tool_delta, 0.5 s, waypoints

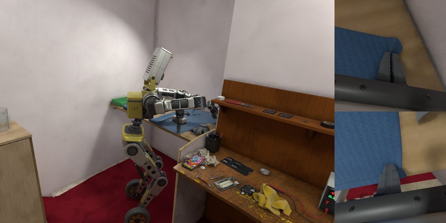R 131 653 1456, 1 100 0, 71 0 -70, 0. L 551 650 1724, 63 76 15, 24 0 -97, 3. Base. Camera 1492, 2 32 95, 100 -6 0

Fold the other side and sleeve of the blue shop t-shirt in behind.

R500498501500500500503 L497496502501500500499 B500500500
